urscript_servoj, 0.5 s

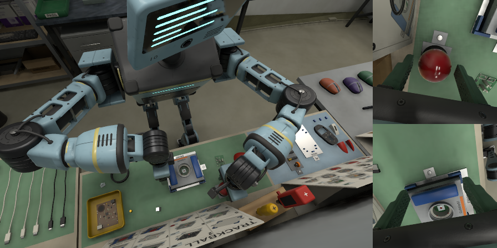R joints 141 34 -101 119 -78 82 -3, 429 -115 81, 1 1 -100, -100 8 0, 86. L joints 130 24 -98 89 97 -85 -26, 552 93 43, -1 -1 -100, -100 1 1, 66. Torso joints 307. Base. Camera 639 -105 727, -50 17 -85, 29 96 3
servoj([2.4696, 0.5990, -1.7683, 2.0808, -1.3565, 1.4242, -0.0471]) # right
rq_move(56) # right
servoj([2.2718, 0.4168, -1.7042, 1.5542, 1.6949, -1.4794, -0.4573]) # left
rq_move(101) # left
set_torso([0.307])
set_base([0.000, 0.000, 0.0000])

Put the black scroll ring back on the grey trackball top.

servoj([2.5346, 0.8684, -1.8202, 2.2511, -1.3553, 1.4505, 0.2135]) # right
servoj([2.2647, 0.4169, -1.7065, 1.5527, 1.6906, -1.4741, -0.4576]) # left
rq_move(165) # left
set_torso([0.308])
set_base([0.000, 0.000, 0.0004])
